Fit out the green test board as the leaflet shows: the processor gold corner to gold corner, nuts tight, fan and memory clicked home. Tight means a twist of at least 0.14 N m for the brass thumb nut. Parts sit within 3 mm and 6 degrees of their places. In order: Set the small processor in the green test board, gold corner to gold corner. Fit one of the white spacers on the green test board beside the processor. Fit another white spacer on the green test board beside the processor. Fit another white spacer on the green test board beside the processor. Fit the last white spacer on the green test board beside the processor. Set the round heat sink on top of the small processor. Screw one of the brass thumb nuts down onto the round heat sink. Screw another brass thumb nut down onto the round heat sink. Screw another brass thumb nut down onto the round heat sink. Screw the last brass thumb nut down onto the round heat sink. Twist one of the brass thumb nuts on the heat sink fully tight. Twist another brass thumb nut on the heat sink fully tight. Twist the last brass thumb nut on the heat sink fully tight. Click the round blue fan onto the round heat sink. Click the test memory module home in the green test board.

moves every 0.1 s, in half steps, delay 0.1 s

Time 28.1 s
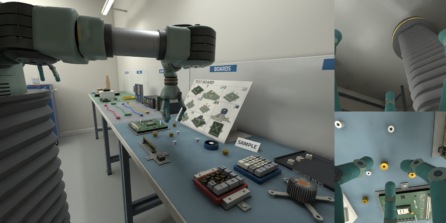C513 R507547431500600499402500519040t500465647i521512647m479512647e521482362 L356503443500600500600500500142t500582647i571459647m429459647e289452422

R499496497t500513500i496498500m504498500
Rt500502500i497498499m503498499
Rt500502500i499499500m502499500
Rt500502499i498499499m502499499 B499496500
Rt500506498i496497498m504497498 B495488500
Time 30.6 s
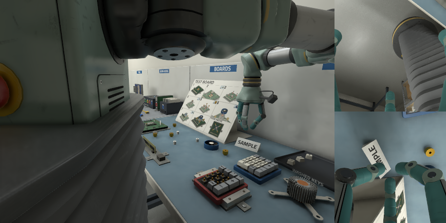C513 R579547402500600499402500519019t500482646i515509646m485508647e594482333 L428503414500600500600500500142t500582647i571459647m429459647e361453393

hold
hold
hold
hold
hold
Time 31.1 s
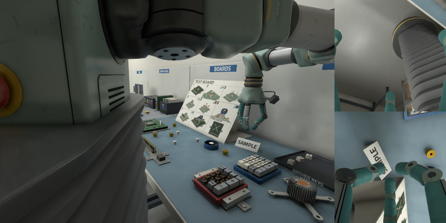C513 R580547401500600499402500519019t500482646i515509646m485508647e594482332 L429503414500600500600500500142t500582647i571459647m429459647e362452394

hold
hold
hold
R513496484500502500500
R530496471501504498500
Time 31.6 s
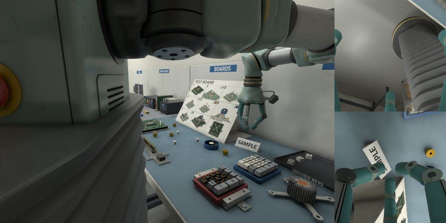C513 R580547401500600499402500519019t500482646i515509646m485508647e594482333 L429503414500600500600500500142t500582647i571459647m429459647e362452394

R552496451502506497500 L497498498
R573496435502508497500
R593496419502512497500
R607498406502514497500
R618498399503516495500
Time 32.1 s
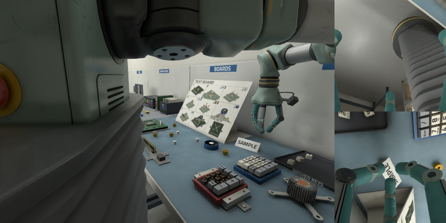C513 R592547391501600500403501524019t500482646i515509646m485508647e596480323 L429503414500600500600500500142t500582647i571459647m429459647e362452393

R621498393503516495500
R622496392505516496500
R624496393505516496500
R624496393506516494500e492488427
R624496393504516493500e491492438
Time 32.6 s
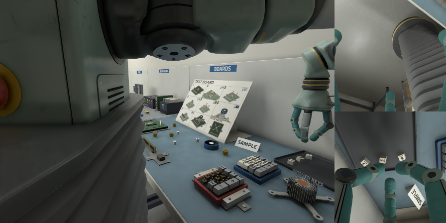C513 R615547372504600503406503534019t500482646i515509646m485508647e596476304 L429503414500600500600500500142t500582647i571459647m429459647e362452393

R624496393504516493500e493498450
R624498393503514495500
R621500393503514495500
R620506395505514496500
R605518405503514495500
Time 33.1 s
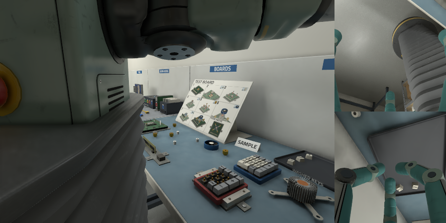C513 R639548353507600504410505543019t500482646i515509646m485508647e595474294 L429503414500600500600500500142t500582647i571459647m429459647e362452393

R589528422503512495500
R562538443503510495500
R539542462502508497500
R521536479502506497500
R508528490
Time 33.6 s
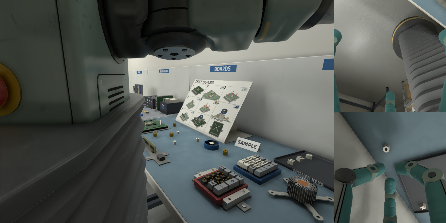C513 R654554340510599506413505549019t500482646i515509646m485508647e595476294 L429503414500600500600500500142t500582647i571459647m429459647e362452394

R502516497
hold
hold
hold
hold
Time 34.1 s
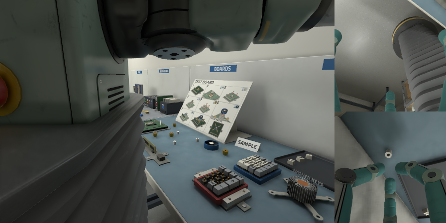C513 R655557340511599506414506550019t500482646i515509646m485508647e595477295 L429503414500600500600500500142t500582647i571459647m429459647e362452394

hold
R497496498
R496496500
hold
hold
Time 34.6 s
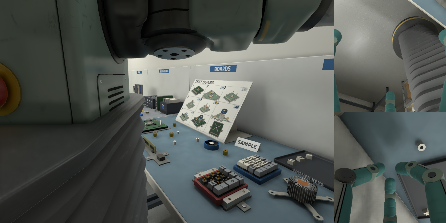C513 R655557340511599506414506550019t500482646i515509646m485508647e595477295 L429503414500600500600500500142t500582647i571459647m429459647e362452393

hold
R486496492501506503500t500497500i503502500m497502500e499506490
R469496485500512504500
R449496476498520508500
R435496469496526511500
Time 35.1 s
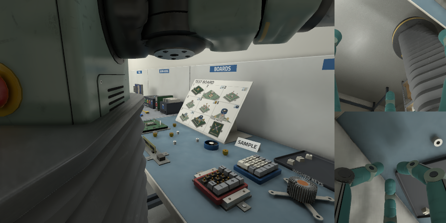C513 R653557339509599506415505553024t500480646i518510646m483510647e595477294 L429503414500600500600500500142t500582647i571459647m429459647e362452393

R428496465495530513500t500499500
R428496465495530513500
R437496469496526511500
R447496475495520509500
R462496481496514507500
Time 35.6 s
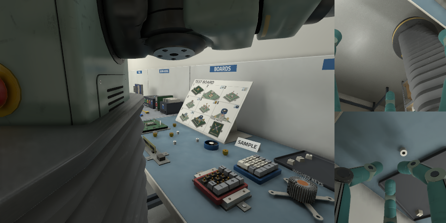C513 R640557333503600502426501567026t500479646i518510646m482510647e592475285 L429503414500600500600500500142t500582647i571459647m429459647e362452393

R473496487497510505500
hold
hold
hold
hold
hold
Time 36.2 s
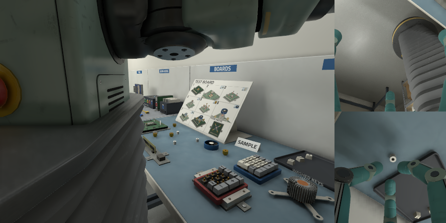C513 R636557331500600500430500571026t500479646i518510646m482510647e591473282 L429503414500600500600500500142t500582647i571459647m429459647e362452394

R493508496e499512497
R491520495
R490538494
R491550495
R494552499
R497546498
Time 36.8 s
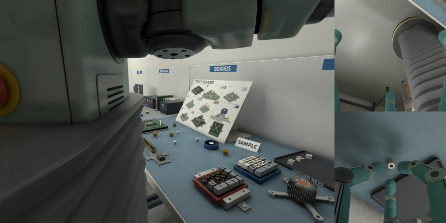C513 R635563330500600500430500571026t500479646i518510646m482510647e591476282 L429503414500600500600500500142t500582647i571459647m429459647e362452394

R498532499
R498520499
R497510498
hold
hold
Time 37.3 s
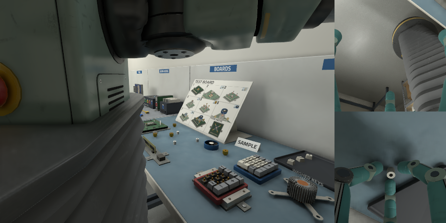C513 R635569331500600500430500571026t500479646i518510646m482510647e592478284 L429503414500600500600500500142t500582647i571459647m429459647e362452394

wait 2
Rt500504500i496498500m504498500
hold
Rt500504500i496498500m505498500
Rt500504500i496498500m505497500
Rt500504500i496498500m505497500
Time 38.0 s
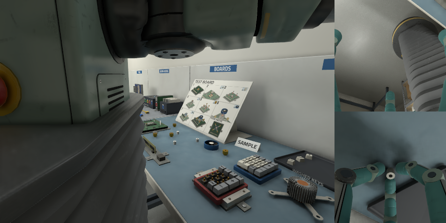C513 R635569331500600500430500571018t500483646i515509647m485509647e592478284 L429503414500600500600500500142t500582647i571459647m429459647e362452394

Rt500504500i496497500m505497500
Rt500504500i496497500m505497500
Rt500501500i499499499m501499499
Rt500503498i495497497m505497497
Rt500506496i491495494m509495494
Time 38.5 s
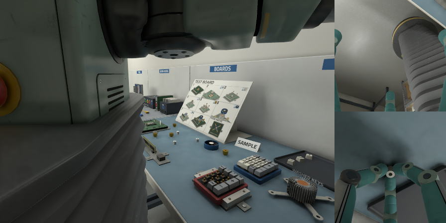C513 R635569331500600500430500571010t500487647i512507647m490506648e592478284 L429503414500600500600500500142t500582647i571459647m429459647e362452394

Rt500508495i488494493m512494493
Ri489494494
R498496499t500507497m511495494
hold
hold
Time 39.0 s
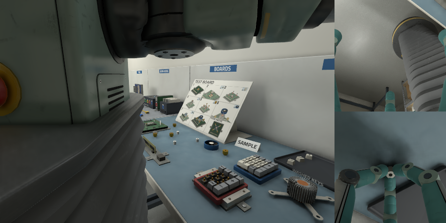C513 R635569330500600500430500571007t500488645i511506646m491505646e592478284 L429503414500600500600500500142t500582647i571459647m429459647e362452394

R498476499
R498452499
R493420505
R483400514e489466478
R459394541e493470487
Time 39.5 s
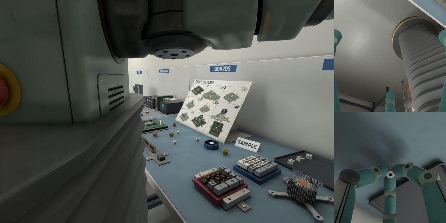C513 R635564331500600500430500571007t500488646i511506646m491505646e592476283 L429503414500600500600500500142t500582647i571459647m429459647e362452394

R434400569e500472504
R411426595500498500500e506480522
R397454612e514492544
R389480621e520508559
R384492626
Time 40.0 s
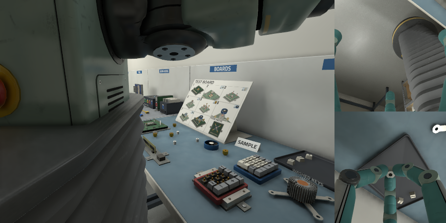C513 R623548343500600500430500571007t500488646i511506646m491505646e591471283 L429503414500600500600500500142t500582647i571459647m429459647e362452394

R382496626
R382496626
R383496625
R383496625
R389496617502500501500
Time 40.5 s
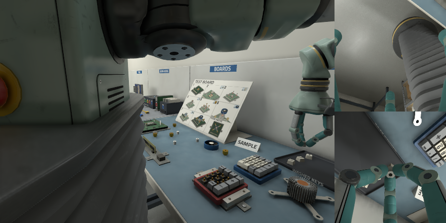C513 R602547368500600500429500571007t500488646i511506646m491505646e595474299 L429503414500600500600500500142t500582647i571459647m429459647e362452394

R399496608
R415496590
R429496575m511496494
R443496557
R456496542
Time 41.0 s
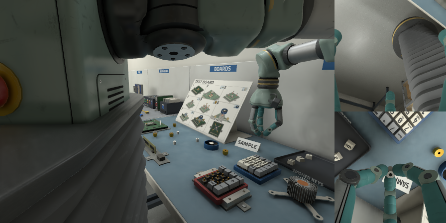C513 R583547388500600500430500571007t500488646i511506646m491505646e596479319 L429503414500600500600500500142t500582647i571459647m429459647e362452394

R472498526
hold
hold
R497496501
hold
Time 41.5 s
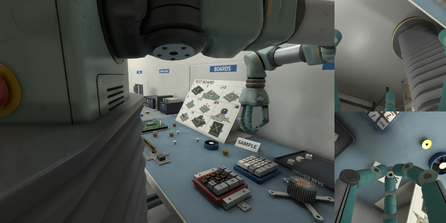C513 R578547393500600500430500571007t500488646i511506646m491505646e596481325 L429503414500600500600500500142t500582647i571459647m429459647e362452394

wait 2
B503504500
B510512500
B517522500
B524531499
B530539499
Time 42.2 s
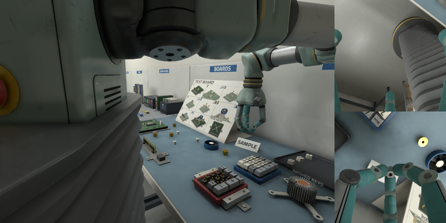C513 R575548396499600501430499571007t500488646i511506646m491505646e591481329 L426502416499600500600501500142t500582647i571459647m429459647e357452397

B536546499
B540551500
R500498496 B542554500
B544555499
B544556499
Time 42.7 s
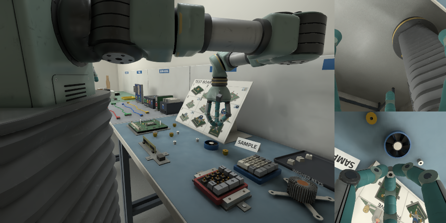C513 R550547415500600500430500571007t500488646i511506646m491505646e568481347 L401503436500600500600500500142t500582647i571459647m429459647e334453415

B543555499
B540552500
Rm511497495 B537547500
B532541500
B526533499
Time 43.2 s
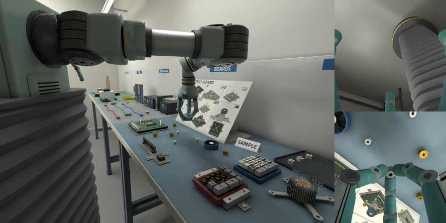C513 R524547436500600500430500571007t500488646i511506646m491505646e542481367 L374503457500600500600500500142t500582647i571459647m429459647e308452437

B519525499
B513516500
hold
hold
hold
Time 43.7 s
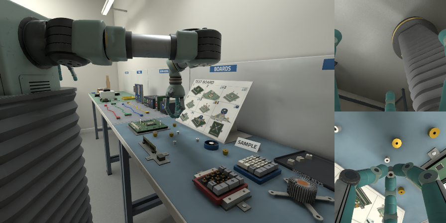C513 R512547445500600500430500571008t500488646i511506646m491506646e530481376 L363503466500600500600500499142t500582647i571459647m429459647e297452446

hold
hold
hold
hold
hold
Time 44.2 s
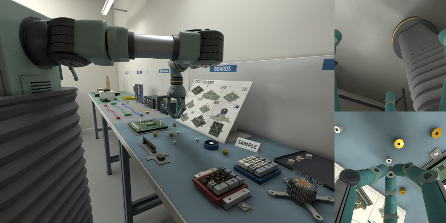C513 R513547445500600500430500571008t500488646i511506646m491506646e531481376 L364503466500600500600500499142t500582647i571459647m429459647e297452446

hold
hold
hold
hold
hold
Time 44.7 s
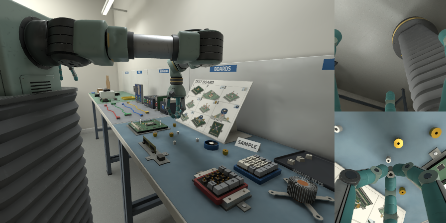C513 R513547445500600500430499571008t500488646i511506646m491506646e530481376 L364503466500600500600500499142t500582647i571459647m429459647e297452446

R487496511
R479496525
R463496546
R452496562t501506497i488494493m511495494
R436496581
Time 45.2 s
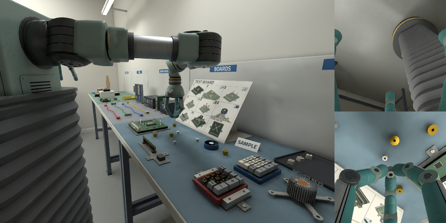C513 R511547448500600500430500571008t500488646i511506646m491506646e530481380 L364503466500600500600500499142t500582647i571459647m429459647e297452446

R428496593
R424502600
R424508600
R432518586
R446526568
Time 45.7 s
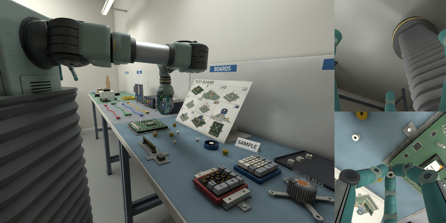C513 R498548465500600500430500571007t500488646i511506646m491505646e524486399 L364503466500600500600500499142t500582647i571459647m429459647e297452446

R464532544
R477532524
R488524509
R494514503
hold
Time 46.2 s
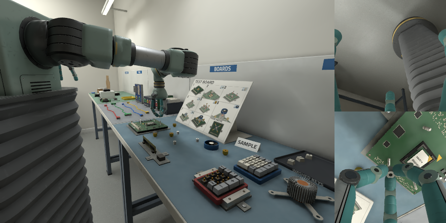C513 R491554474500600500430500571007t500488646i511506646m491505646e519490409 L364503466500600500600500499142t500582647i571459647m429459647e297452446

hold
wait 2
R499498497
R503500499
R507504499
R507506499
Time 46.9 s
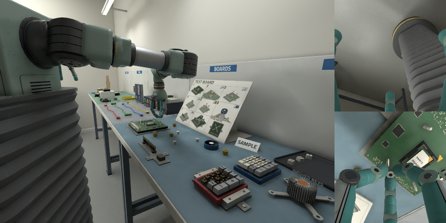C513 R491555475500600500430500571007t500488646i511506646m491505646e519490409 L364503466500600500600500499142t500582647i571459647m429459647e297452446

R504510500
R501510498
R498512499
R498512499
R498512499
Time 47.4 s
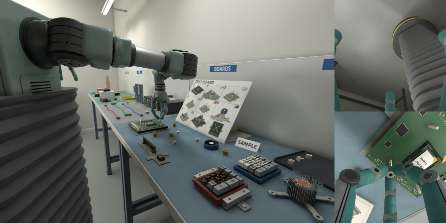C513 R492557475500600500430500571007t500488646i511506646m491505646e518491409 L364503466500600500600500499142t500582647i571459647m429459647e297452446

R497512496
R497512496
R497512496
R497512498
R497512498
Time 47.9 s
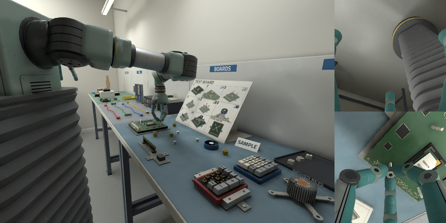C513 R492560475500600500430500571007t500488646i511506646m491505646e518492409 L364503466500600500600500499142t500582647i571459647m429459647e297452446

R497512498
R499512497
R499512497
R499512497
R498512499
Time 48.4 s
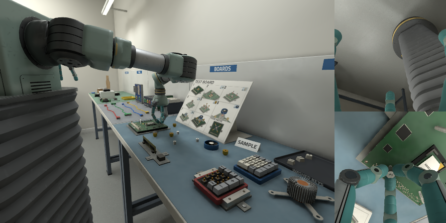C513 R492563475500600500430500571007t500488646i511506646m491505646e518494409 L364503466500600500600500499142t500582647i571459647m429459647e297452446

R497510498
hold
R499504497
hold
hold
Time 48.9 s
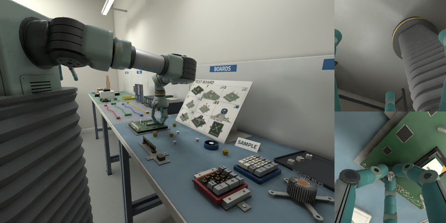C513 R492565475500600500430500571007t500488646i511506646m491505646e518495410 L364503466500600500600500499142t500582647i571459647m429459647e297452446

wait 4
R499500497
hold
hold
Rt501505498i491495495m509497495
Rt500502499i496498498m503499498
Rt500499500i501500500m499500500
Rt500498500i501501500m498501500
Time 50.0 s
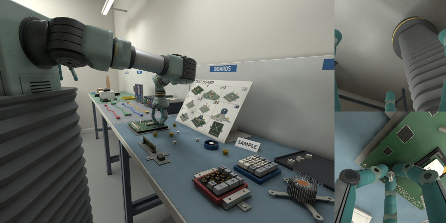C513 R492566475500600500430499571008t500488646i511507646m491505646e518495409 L364503466500600500600500499142t500582647i571459647m429459647e297452446

Rt500497500i503502500m497502500
Rt500496500i503502500m496502500
Rt500496500i504502500
Rm497502501
Rt500497500i503502500m497502501
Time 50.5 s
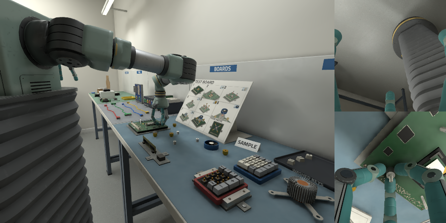C513 R493566475500600500430500571016t500483645i514508646m488507646e518495409 L364503466500600500600500499142t500582647i571459647m429459647e297452446

Ri502502501
Rm497502501
Rt500500501i501500501
Rt500499501
Rt500502499i496498498m503499498
Rt500506498i491495496m508496496
R498496499t500507497i491494495m509495495
R499480497t500503499i496497498m504498498
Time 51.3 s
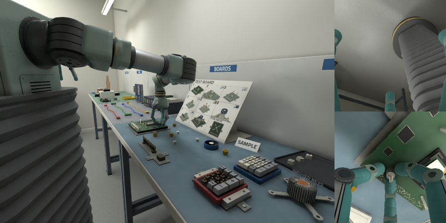C513 R493566475500600500430500571014t500483645i513507644m489507644e518495410 L364503466500600500600500499142t500582647i571459647m429459647e297452446

R500458496t500497501i502502501m497502501
R508430486t500493503i506504503m492504503
R518412476i507504503m492505503
R538408452
R560416428498500499500i502501501
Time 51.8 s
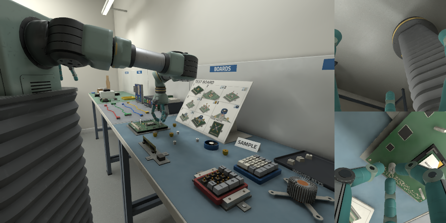C513 R493559474500600500430500571021t500480646i516509646m484509646e519492408 L364503466500600500600500499142t500582647i571459647m429459647e297452446

R580442405m499500500
R592470393
R589502398
R576524412
R554538436
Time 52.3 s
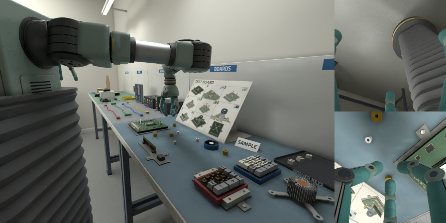C513 R508549458500600500430500571026t500479647i518510647m482510646e527485390 L364503466500600500600500499142t500582647i571459647m429459647e297452446

R535542458
R517538477
R507530488
R501518494
hold
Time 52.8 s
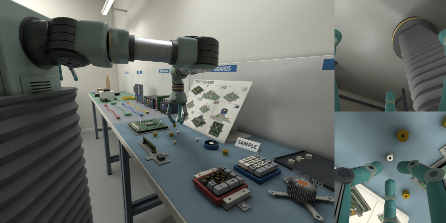C513 R516556450500600500430500571026t500479647i518510647m482510646e529484382 L364503466500600500600500499142t500582647i571459647m429459647e297452446

hold
hold
hold
R499506497
R497518496
R498536495
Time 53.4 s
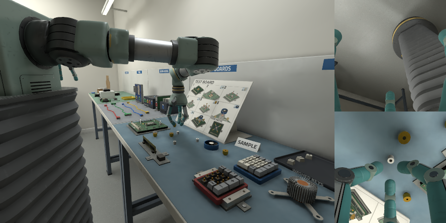C513 R516558450500600500430500571026t500479647i518510647m482510646e529484382 L364503466500600500600500499142t500582647i571459647m429459647e297452446

R497548496501502498500
R499550497
R499544497
R499532497
R497520496
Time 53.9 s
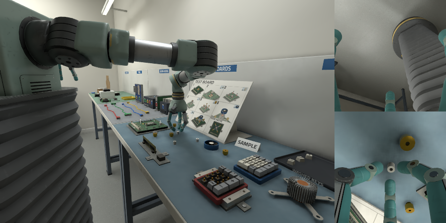C513 R516566449501600500430501572026t500479647i518510647m482510646e529487383 L364503466500600500600500499142t500582647i571459647m429459647e297452446

hold
R498502499
hold
hold
hold
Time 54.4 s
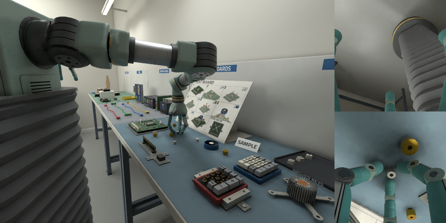C513 R516569449501600500430501572026t500479647i518510647m482510646e529488383 L364503466500600500600500499142t500582647i571459647m429459647e297452446

Rt500506499i495497499m504498500
hold
Rt500505500i495497500m504498500
Rt500504500i496498500m504498500
Rt500504500i496498500m504498500
Rt500505500i495498500m504498500
